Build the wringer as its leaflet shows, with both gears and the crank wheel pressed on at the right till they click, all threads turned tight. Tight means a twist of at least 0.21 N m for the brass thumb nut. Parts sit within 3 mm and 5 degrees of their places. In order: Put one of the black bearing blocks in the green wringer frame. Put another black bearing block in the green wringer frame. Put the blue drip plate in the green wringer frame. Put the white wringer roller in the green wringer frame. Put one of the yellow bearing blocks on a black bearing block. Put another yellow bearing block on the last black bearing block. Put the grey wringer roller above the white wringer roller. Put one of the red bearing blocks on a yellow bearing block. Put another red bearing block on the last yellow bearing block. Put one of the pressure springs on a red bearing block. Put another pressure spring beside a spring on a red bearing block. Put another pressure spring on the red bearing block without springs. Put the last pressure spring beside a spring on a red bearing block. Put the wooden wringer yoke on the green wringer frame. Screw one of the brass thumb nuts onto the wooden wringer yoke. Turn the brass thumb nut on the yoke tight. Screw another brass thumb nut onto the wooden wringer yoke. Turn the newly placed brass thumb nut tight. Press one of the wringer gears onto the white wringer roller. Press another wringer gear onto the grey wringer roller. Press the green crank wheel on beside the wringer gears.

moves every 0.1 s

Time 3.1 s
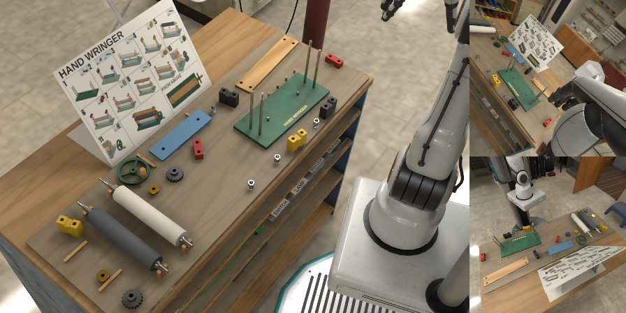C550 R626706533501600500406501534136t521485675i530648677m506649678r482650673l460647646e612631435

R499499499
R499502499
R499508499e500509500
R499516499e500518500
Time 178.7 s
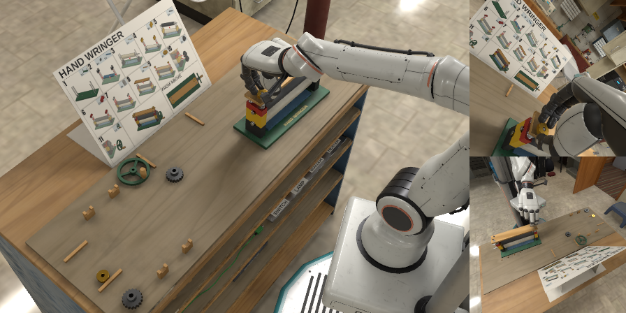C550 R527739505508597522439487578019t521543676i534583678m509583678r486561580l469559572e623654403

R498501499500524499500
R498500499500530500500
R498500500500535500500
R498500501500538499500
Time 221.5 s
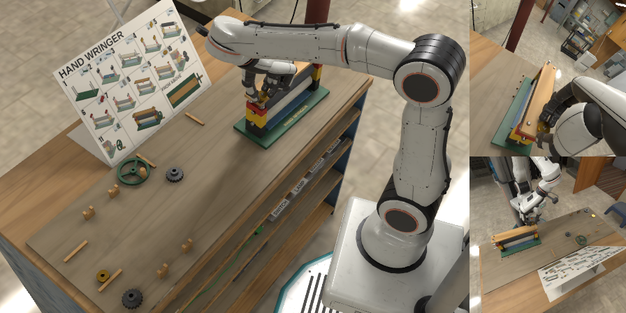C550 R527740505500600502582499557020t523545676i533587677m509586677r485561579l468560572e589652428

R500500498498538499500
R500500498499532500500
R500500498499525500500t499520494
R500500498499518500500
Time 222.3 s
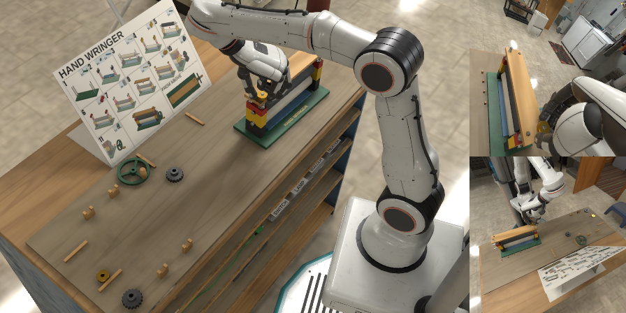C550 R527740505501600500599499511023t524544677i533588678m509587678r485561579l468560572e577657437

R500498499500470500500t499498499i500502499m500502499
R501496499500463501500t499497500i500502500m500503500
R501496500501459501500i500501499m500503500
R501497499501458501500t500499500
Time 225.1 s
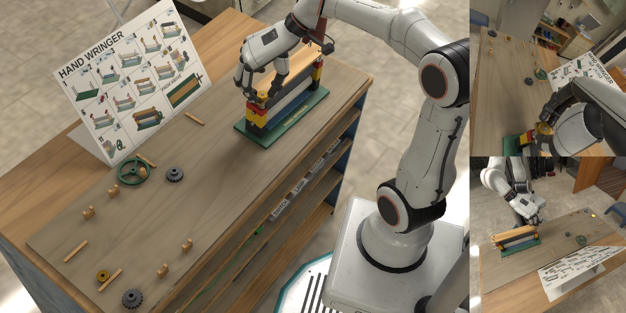C550 R527740505500600502402501478024t523542677i534588678m509587678r486557593l470555585e601651425

R500502500498491500500t499507498i500497499m500497499
Rt500521493i499491497m499490496r500501497l501501497
R500500500499499499500t502536488i498487495m499486494r500500496l501501496
Rt502538485i497485494m499484492r500500496
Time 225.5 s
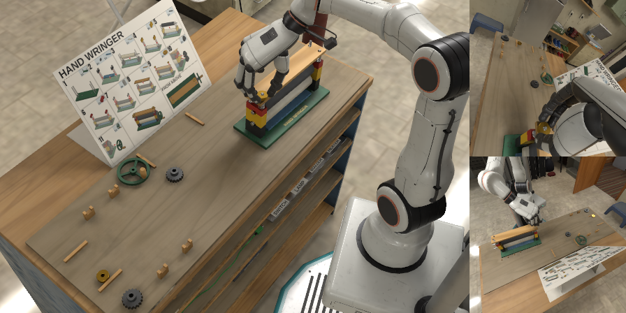C550 R527741505500600500405500470020t523544676i534584677m508585677r486558591l470556582e599651429

R499500499500500500500t502538486r500500496l501501496
R499500499500503500500i497485495m500484493r500501496
R499500500500508500500i497485495r500501496l501501497
R499500500500515500500t502537486r500501496l500501497
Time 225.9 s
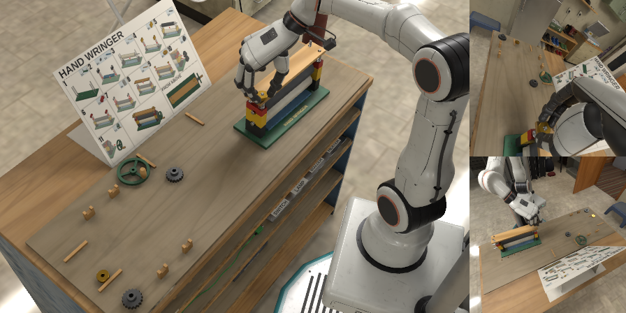C550 R527741505501600500403501475019t523544677i534584677m509585677r486558586l470557578e600651427

R500500499501523500500t502535487i497486495m499485493r500501496l500501497
R500500499501529500500t502534488i497487495r500501496l500501497
R500500499501531500500t502532489i498488496m499486494r500501496l500501497
R500500499501532501500l500501497
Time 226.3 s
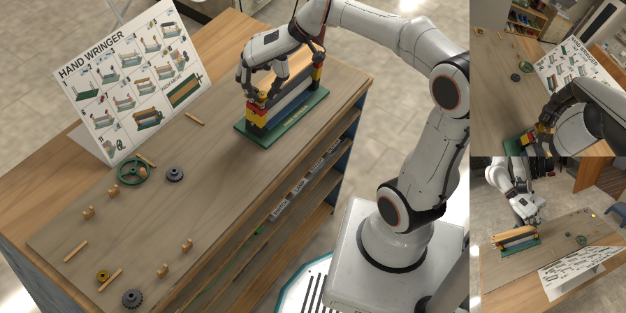C550 R527741505501600500401501515019t522544677i533584677m509585677r486559582l469559574e605650416

R500500499501529501500t502531489r499502498
R501500499501526500500
R501500499501525499500t503530490i497489496m499486494
R500500499501523500500t504529490r500501499
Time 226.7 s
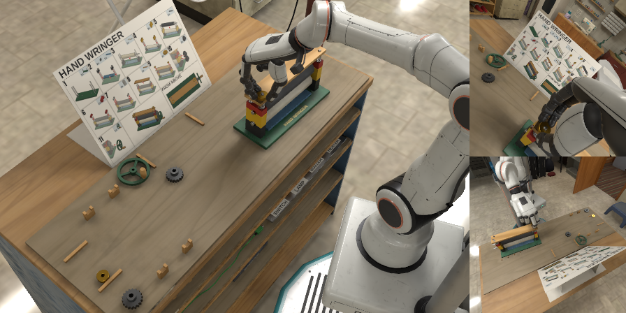C550 R527741505501600499413501550019t521545676i534584678m509586678r485560580l469559572e612652407

R500501499501522500500
R501500499501521500500
R501500499501521499500
R501501499501521499500t504530489i498487495m500484493
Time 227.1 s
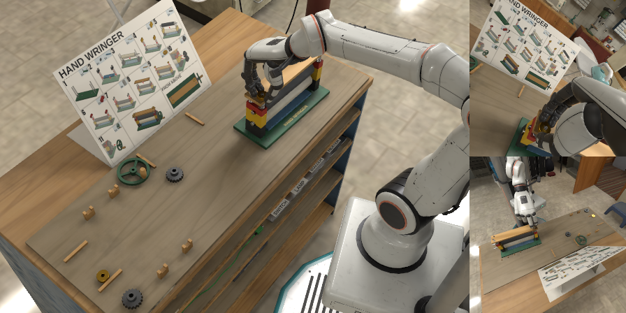C550 R527740505500600500437500578019t521545676i534585678m508586678r486561579l469559572e616652404

R501501499500522499500
R501500499500522499500
R500500499500523499500
R500501499500526499500t504531489i497486495m498483492
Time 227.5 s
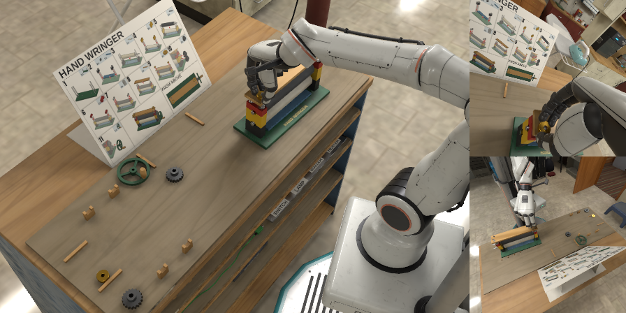C550 R527740505500600500467500594019t522546676i534585677m509587678r486561579l469559572e617652407

R501500499500531499500m498482492
R501500499500535499500
R501500499500538499500i496485495
R501500499500540499500
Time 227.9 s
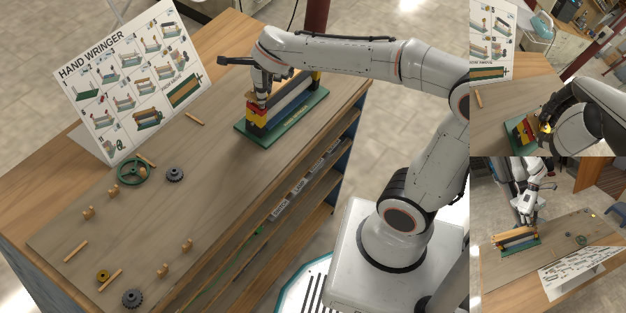C550 R527740505499600501519499598018t522546676i534586678m508586678r486561579l469559572e610651415

R501500499499540499500
R501500499499540499500
R501500499498541498500
R501500498498541499500
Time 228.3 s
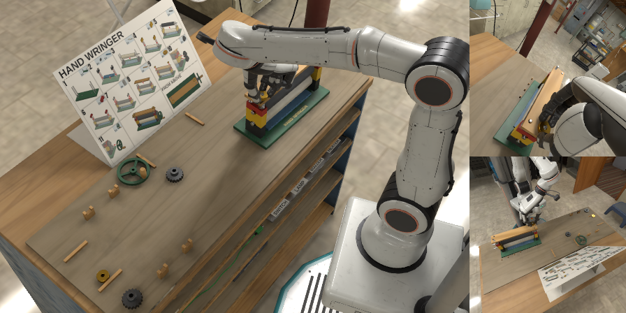C550 R527740505500600502572499569019t520546676i534585678m508586678r486561579l469559572e593651425

R501500498498541499500
R501500497498538499500t508530490m500482492
R501500497499533500500
R501500498499526500500
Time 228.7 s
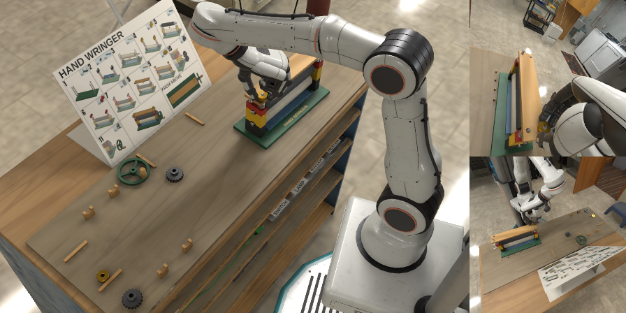C550 R527740505500600502598499519019t521546676i533586678m509586678r486561579l469559572e579656435

R501500498498518500500t506529490m499483493
R501500497498511500500
Rt509528490i498487495m499483492
hold
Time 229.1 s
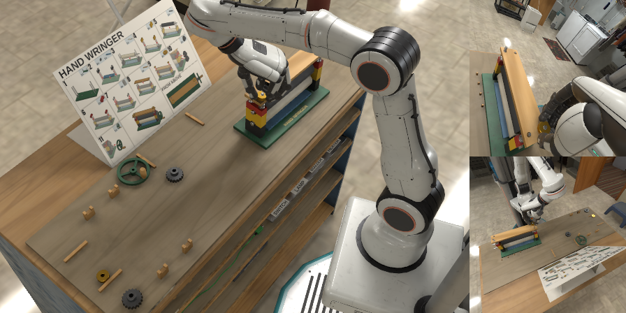C550 R527740505501600501600499501019t518546676i534585678m508586678r486561579l469559572e576658439

Rt510527491m500484493
Ri496486495
R501500498t505514496i498493498m500492497
Rt499500500i500499500m499500500
Rt499499500i500501500m500501500
Rt499498500i500501500m500502500
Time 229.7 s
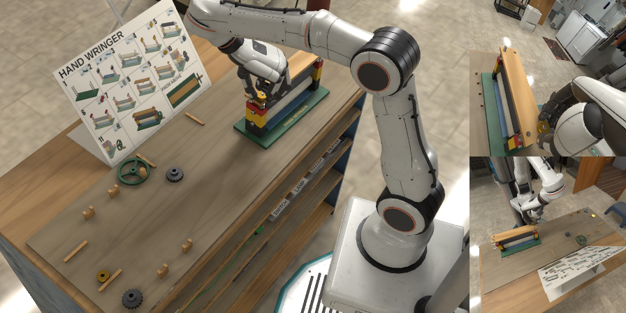C550 R527740505501600500600499500022t519545676i535588678m508587678r486561579l469559572e576658439

Rt500498500i499502500m500502500
Rt500497500i499502500m500502500
Rt501495500i499506500m500506500r500498505l501498504
Ri499506499l500498504
Rt502497501i499506500m501504500r500498510l501497508
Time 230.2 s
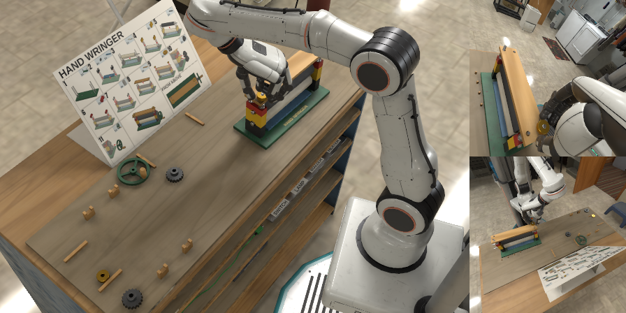C550 R527741504501600500600499500032t520539676i534593678m508593678r486559583l469558575e575658439

Rt501499500i499505500r500499507l500499505
Rt501500500r500500505l501500505
Rr500500503l501500502
Ri500501500r500500503l501500502
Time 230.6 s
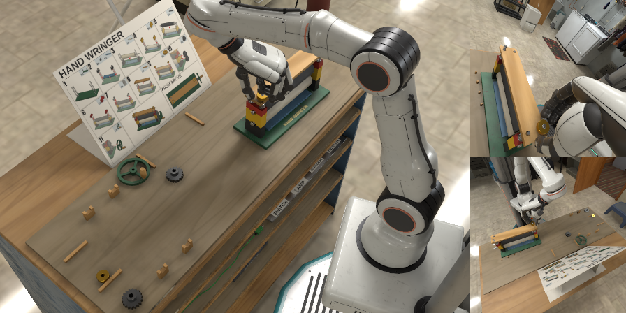C550 R527741504501600500600499501035t521539676i533597678m509594678r486558590l469556581e575658439

Ri500500501l500500502
Ri500499501r500499502l500500502
hold
Rt500501500i501498500m500499500r500499501l501499501
R501501500500496500500t501503499m500498499
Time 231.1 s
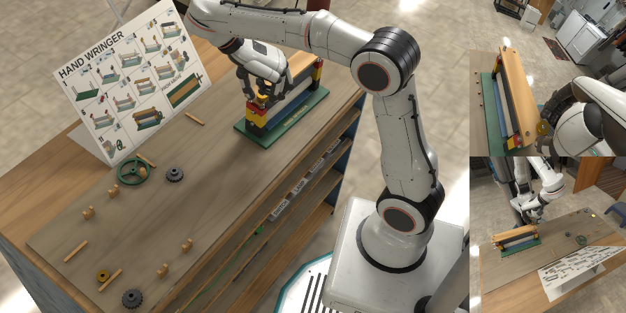C550 R527740504501600500600499501034t521539676i533595678m509594678r486557594l470556584e576658439

R501501500500492500500t501507499i500496499m500496499r500500497l501500498
R500499499500485501500t500500501i500498500m500499500r499500500l500500501
R500498500500478501500t500498501m500501501r500500501l500500501
R501497499500471500500
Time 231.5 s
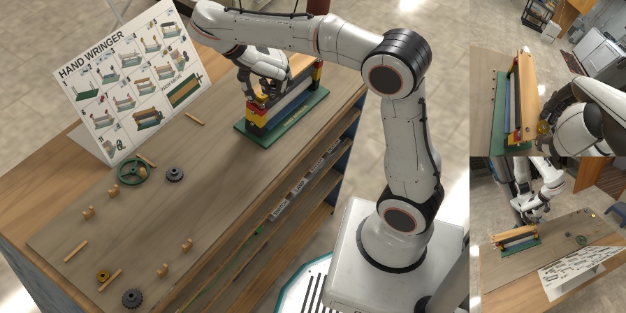C550 R527740505501600500596499528031t521540677i534593678m509592678r486557594l470555585e579656435

R501497499500467500500m500501500
R501497499501465501500
R501498500501465501500
R501499500501465501500
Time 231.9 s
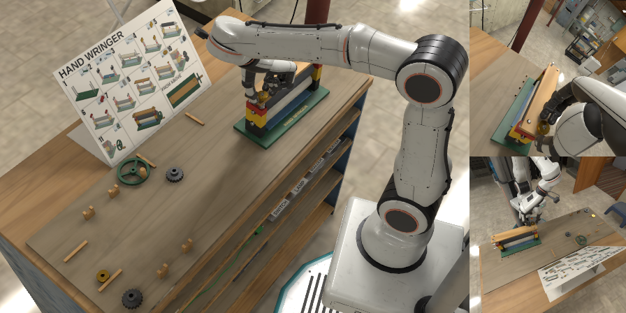C550 R527740505501600500569499573032t521540677i534593678m509593678r486557594l470555585e592652426

R501500499501466501500t500503500i500497500m500497500
R501501499501470501500t500506500i500494500m500495500
R501501499500475501500m500495500
R501501499500482501500t500505500i500494500m500495500
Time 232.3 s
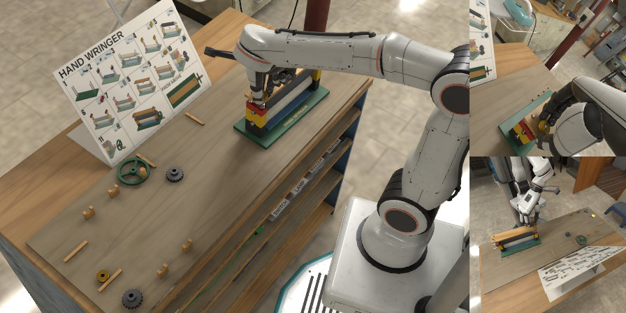C550 R527740504501600500532500595023t522544677i534589679m509589678r486557594l470555585e605650418

R501501499501490501500t500506498i500496499m500497499r500500499
R500501499501495500500t501519494i498490496m500492496r500501496l500500497
Rt502532488i497484494m499487493r500500496l501501496
Rt503535486i497481493m499485493r500500496
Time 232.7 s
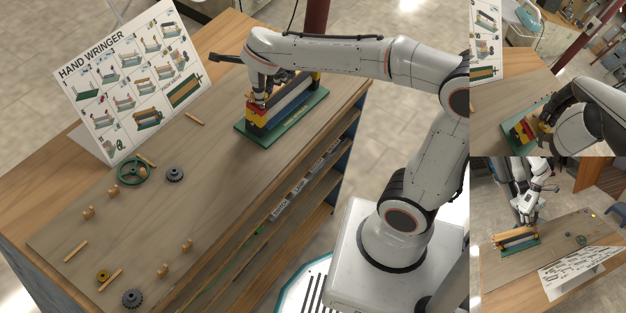C550 R527740504501600501525499597019t522547676i533588678m509587677r486557590l470556582e608651417

R500500500499501501500m499484493r500500496l501501496
R500500500499506501500r500500496
R500500500500511500500r500501496l501501497
R500500500500519499500t503534487r500501496l500501497
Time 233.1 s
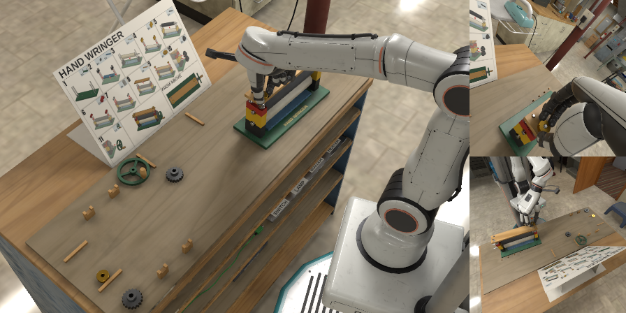C550 R527740504500600501534499594018t521547676i534587678m508587677r486557586l470557578e606650418

R500500500499527500500
R501500500499535500500r499501496l500501497
R501500500499540499500t509532487r499501496l500501497
R501500500499543499500
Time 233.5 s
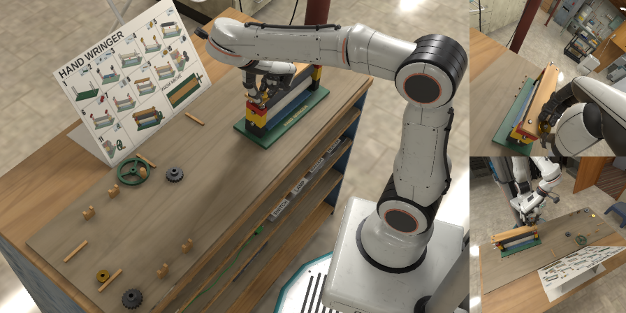C550 R527740505500600501580499560017t514549675i535586677m508588677r486559581l469559574e592652426

R502500499499543500500t514530489i496485495m500484493r500502498l500501498
R502500499499538500500
R500500500498531500500t517529490m499486494r500502499
R500500500498523500500t518528490m499489495
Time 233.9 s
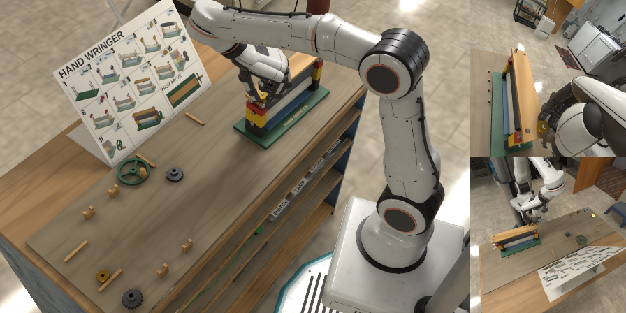C550 R527740504500600501599500515015t512549675i536587678m509585677r486560580l469560572e579656436

R501500500499516500500t519526491
R500500501499507500500t519525492i495484495m500492497
R501500502499502500500t519523492m500495498
Rt520523492i495484494m500496498
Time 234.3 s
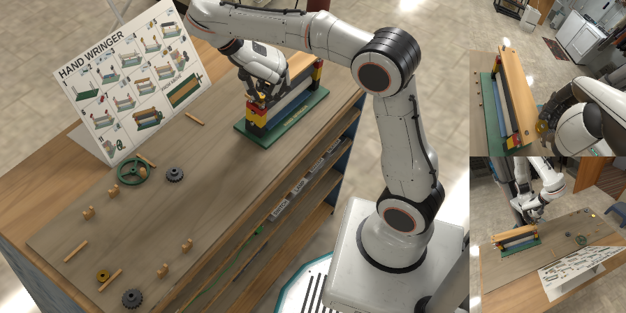C550 R527740504501600501600499500014t515550675i535589678m509582675r486561580l469560572e576657439

Rt520522492i496484494m500496498
Rt514516495i497488496m500497499
Rt504505499i499495499m500499500
Rt499500500i500500501m500501500
Rt499499500i500501500m500501500
Rt500499500i500502500m500502500
